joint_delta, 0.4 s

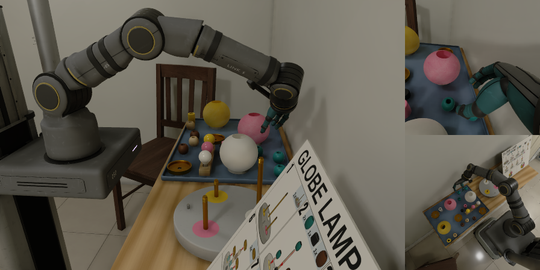R joints 9 54 16 64 36 64 -59, 568 142 112, -38 29 -88, 62 78 0, 47, tips 12 9 104, 18 69 105, 3 69 105. Torso joints 505. Base. Camera 479 -659 410, -12 92 -38, 99 12 -3

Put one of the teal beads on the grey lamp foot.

R494521506519505460479501t500500500i500500500m500499500 B500500500
